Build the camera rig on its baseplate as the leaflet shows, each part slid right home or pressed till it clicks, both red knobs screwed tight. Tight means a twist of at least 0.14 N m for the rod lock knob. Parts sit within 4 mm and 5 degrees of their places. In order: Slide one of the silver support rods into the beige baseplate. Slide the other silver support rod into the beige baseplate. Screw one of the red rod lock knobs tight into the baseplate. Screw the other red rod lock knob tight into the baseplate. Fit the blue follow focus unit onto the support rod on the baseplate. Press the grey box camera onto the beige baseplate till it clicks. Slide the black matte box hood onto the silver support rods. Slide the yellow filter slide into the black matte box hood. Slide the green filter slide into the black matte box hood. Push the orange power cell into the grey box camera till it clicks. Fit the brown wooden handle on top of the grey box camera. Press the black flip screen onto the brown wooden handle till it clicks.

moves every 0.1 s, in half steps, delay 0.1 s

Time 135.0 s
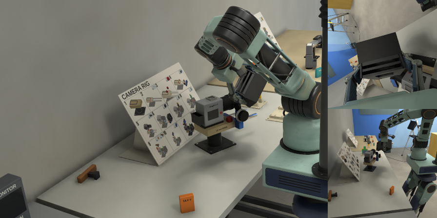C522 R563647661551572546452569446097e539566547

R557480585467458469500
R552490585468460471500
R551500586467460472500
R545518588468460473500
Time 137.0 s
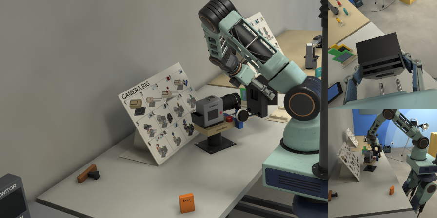C522 R581675715560572536553499415097e535573619

R489498495
R488500493
R490500492
R490498492
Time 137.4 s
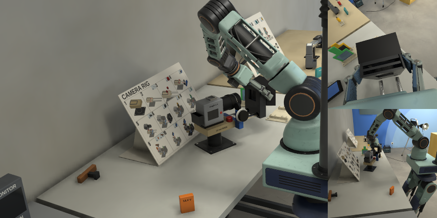C522 R579675714560572536553500415097e534573618

R491498494
R489498495
R488500493
R488500493
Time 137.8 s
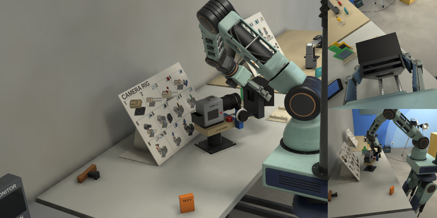C522 R578675712560571537553499415097e533572616

hold
hold
R484500491
R468500481
